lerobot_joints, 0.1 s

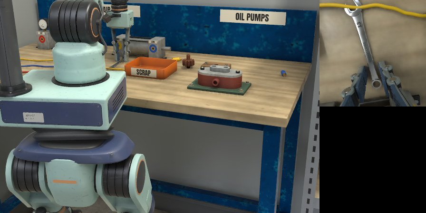R joints 4 60 16 59 -15 62 21, 680 43 22, 0 1 -100, 17 98 1, 26. Torso joints 358. Camera -1048 -367 487, 92 14 -36, 14 -99 -2
{"j1.pos": 4.1, "j2.pos": 60.1, "j3.pos": 15.7, "j4.pos": 59.1, "j5.pos": -14.7, "j6.pos": 62.3, "j7.pos": 20.8, "grip.pos": 19, "t1.pos": 357.5}

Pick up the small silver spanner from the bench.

{"j1.pos": 4.0, "j2.pos": 60.2, "j3.pos": 15.7, "j4.pos": 59.5, "j5.pos": -14.8, "j6.pos": 61.8, "j7.pos": 20.9, "grip.pos": 0, "t1.pos": 357.2}
